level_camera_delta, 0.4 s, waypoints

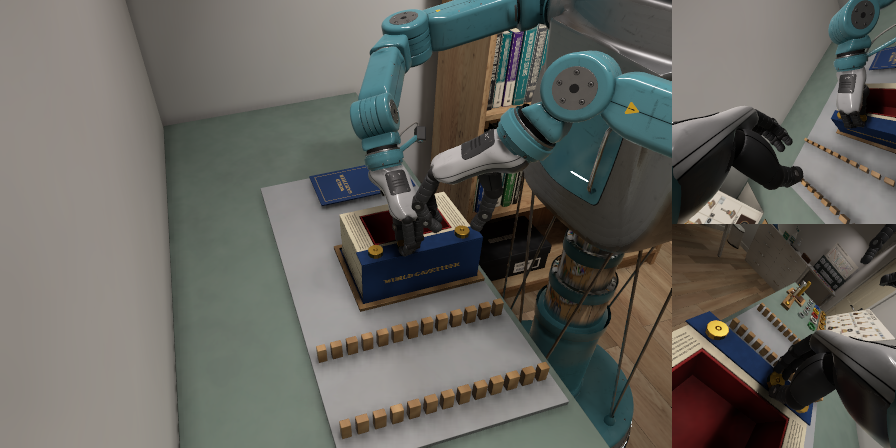R 86 621 696, 0 100 -1, 28 -1 -96, 16, tips 14 30 124, 24 61 125, 7 61 125. L 132 437 528, 0 100 0, 99 0 -16, 35, tips 16 -22 124, 24 -72 126, 7 -72 125. Base. Camera 748, -3 64 77, 100 5 0

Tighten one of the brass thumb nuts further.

R501501500500525500485t507533485i497482493m498484492 L500500499500500500501t500500500i500500500m500500500
